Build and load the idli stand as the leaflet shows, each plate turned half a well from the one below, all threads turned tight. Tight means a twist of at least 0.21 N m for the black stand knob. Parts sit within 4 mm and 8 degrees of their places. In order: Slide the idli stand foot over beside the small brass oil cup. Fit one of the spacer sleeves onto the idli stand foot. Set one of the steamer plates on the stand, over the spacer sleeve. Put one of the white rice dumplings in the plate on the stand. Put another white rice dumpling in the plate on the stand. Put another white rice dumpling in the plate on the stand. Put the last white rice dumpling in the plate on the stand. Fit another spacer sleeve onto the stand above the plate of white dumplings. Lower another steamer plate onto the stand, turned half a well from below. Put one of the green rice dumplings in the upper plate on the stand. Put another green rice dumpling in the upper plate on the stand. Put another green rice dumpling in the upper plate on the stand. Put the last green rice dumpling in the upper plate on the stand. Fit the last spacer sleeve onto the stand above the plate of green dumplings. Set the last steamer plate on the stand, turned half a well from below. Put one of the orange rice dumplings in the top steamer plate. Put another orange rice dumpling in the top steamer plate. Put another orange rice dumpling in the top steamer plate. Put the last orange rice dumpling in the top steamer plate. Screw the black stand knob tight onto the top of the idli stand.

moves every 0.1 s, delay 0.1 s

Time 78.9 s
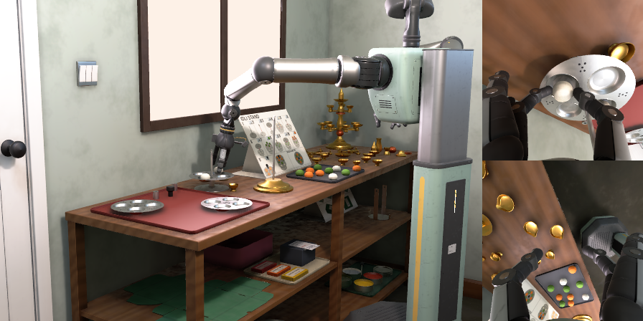C510 R676587974500600500559500419064t500458645i523599632m500540647r477599632e741496945 L481619856479598499507500400032t500526645i523413641m500476646r477414641e525518796

Lt500501500m500499500
Lt500505500i500499499m500495500r500499499
Lt500507500i500492495m500493500r500492495
L501497499i500488492r500488492
L502494500i500488491r500489492
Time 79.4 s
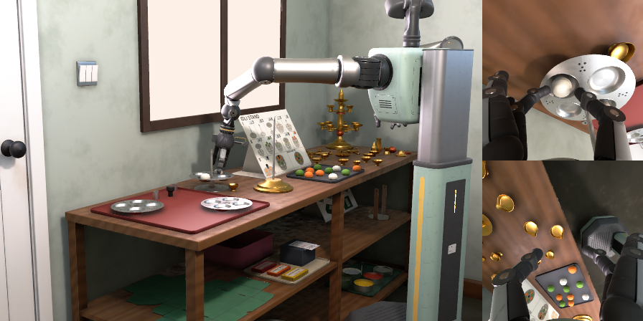C510 R676587974500600500559500419064t500458645i523599632m500540647r477599632e741496945 L481619856479598499507500400041t500530645i523411640m500472646r477412640e525518796

L507484501r500491493
L515475503500501500500e501487496
L533478507500502498500i500496496r500496497
L550487511500503497500
L558492514500504497500i500497498
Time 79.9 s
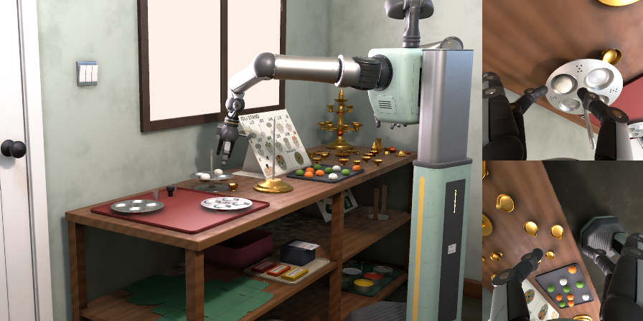C510 R676587974500600500559500419064t500458645i523599632m500540647r477599632e741496945 L488611857480598499506501400048t500533645i523402633m500468646r477398630e526514793

L559493514499504497500
L560493515499504497500i500496496e500493515
L559494515500503496500e501486520
L559495514500503496500e501487522
L559496514500504496500e502488527
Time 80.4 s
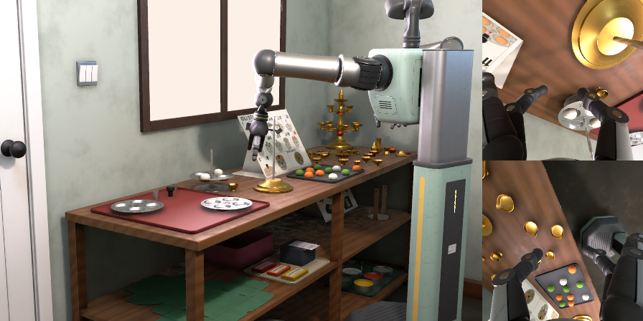C510 R676587974500600500559500419064t500458645i523599632m500540647r477599632e741496945 L523607867486599500498500400048t500533645i523398630m500468646r477397629e526510800

L558500513500504497500e504487532
L558503514500504497500
L560508514499504496500
L559511514499504496500
L558513514500503496500e510506543
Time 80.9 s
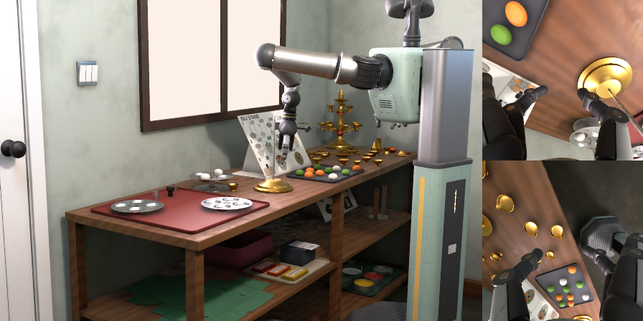C510 R676587974500600500559500419064t500458645i523599632m500540647r477599632e741496945 L552608874491600501492500400048t500533645i523398629m500468646r477397629e528507814

L556514513500503497500
L557515514500504497500
L557514514500504496500
L557515513500504496500
L553515512500503497500e525515542
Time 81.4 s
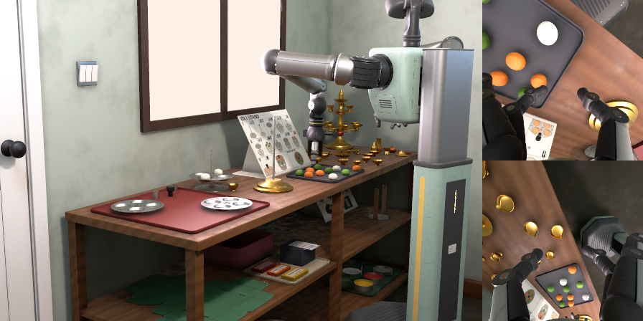C510 R676587974500600500559500419064t500458645i523599632m500540647r477599632e741496945 L583616882497600500485500401048t500533645i523398629m500468646r477397629e536513839

L539517509500502498500e521514532
L523517505e513514519
L510512501500501499500e505510508
hold
hold
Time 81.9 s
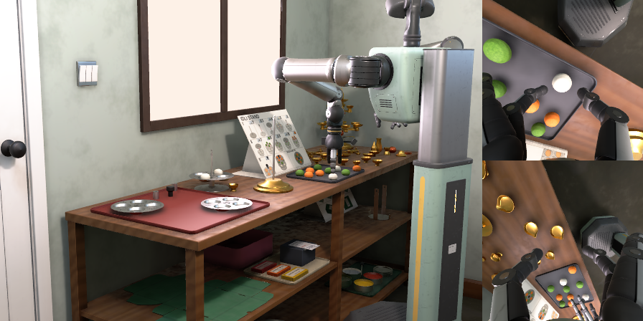C510 R676587974500600500559500419064t500458645i523599632m500540647r477599632e741496945 L601625887500600499481499402048t500533645i523398629m500468646r477397629e546520854

hold
hold
hold
hold
L499500498
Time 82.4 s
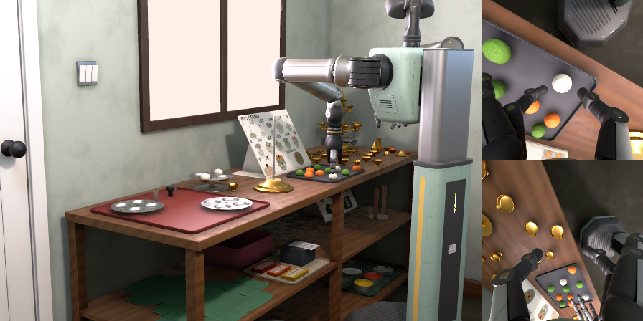C510 R676587974500600500559500419064t500458645i523599632m500540647r477599632e741496945 L601625887500600500481500402048t500533645i523398629m500468646r477397629e545520854

L498500498
hold
hold
hold
L501509500t500497500m500503500
L501518501t500495500m500505500
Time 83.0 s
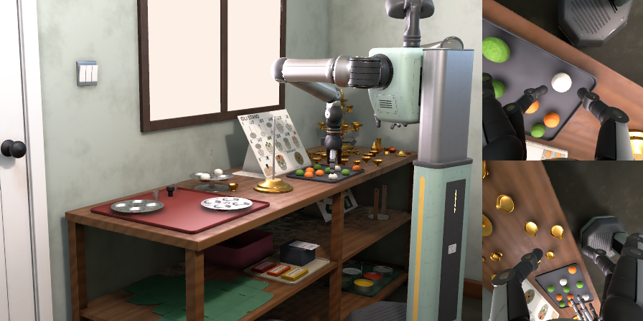C510 R676587974500600500559500419064t500458645i523599632m500540647r477599632e741496945 L601625886500600500481500402048t500533645i523398629m500468646r477397629e545520853

L501516500
L500509499t500496500m500505500
L500503498501500500500t500496500m500505500
Lt500496500m500505500
Lt500499500m500501500
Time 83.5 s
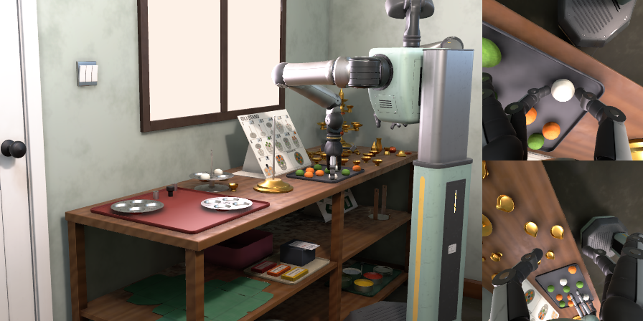C510 R676587974500600500559500419064t500458645i523599632m500540647r477599632e741496945 L601632887500600500481500402037t500528645i523398629m500474647r477397629e546525854

Lt500498500i500501501m500505499r500501501
Lt500497499i500504504m500507498r500504503
Lt500495499i500506505m500508498r500506505
L500498499i500506505r500506505
L499495499i500506505m500506499r500506505
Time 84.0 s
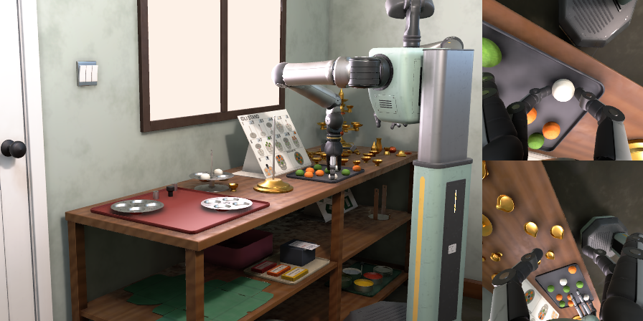C510 R676587974500600500559500419064t500458645i523599632m500540647r477599632e741496945 L601631887500600500481500402033t500527645i523402633m500477646r477402633e546524854

L495484497i500506505r500506504
L488475495500501500500i500506504r500503502
L471476491500503500500i500501501e483480476
L454483488500506500500t500495499m500506498r500503502e476482463
L444489485500507500500i500501500e474485455
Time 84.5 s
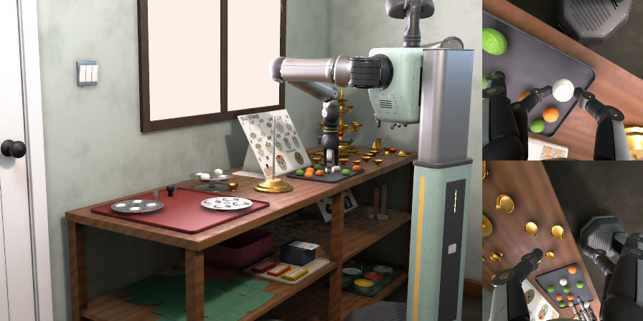C510 R676587974500600500559500419064t500458645i523599632m500540647r477599632e741496945 L595623885500600500479500402032t500526645i523409638m500477647r477408637e541518848

L442492485500507500500i500500499e478488455
L442493485500507500500i500501500r500502501e480491453
L443492485500507500500i500504502e485492456
L443491485500507500500e489493459
L442492485500507500500i500505503r500502501e492494463
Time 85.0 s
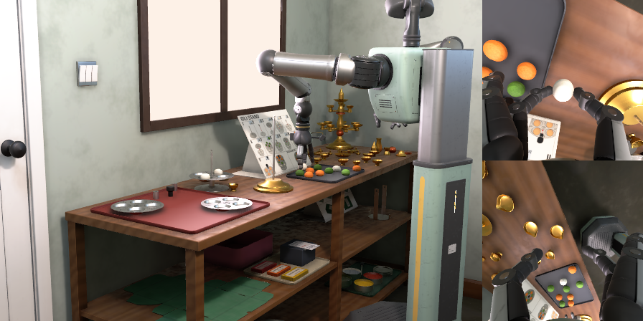C510 R676587974500600500559500419064t500458645i523599632m500540647r477599632e741496945 L564618878500600500466500406031t500526645i523409638m500477646r477412640e529512823

L442492485500507501500e494494466
L442492485500507501500e496496471
L443493486500507500500e498498477
L443492486500507501500e499496481
L444492484500507501500e499498483
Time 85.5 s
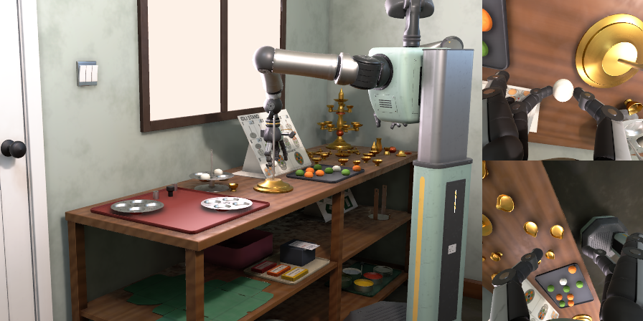C510 R676587974500600500559500419064t500458645i523599632m500540647r477599632e741496945 L530614869501600500453500412031t500526645i523414641m500478646r477413641e526509802

L445492482500507501500e500497488
L447494475500507501500
L451495470501507501500
L456497462501507500500e500508477
L460499456500507500500
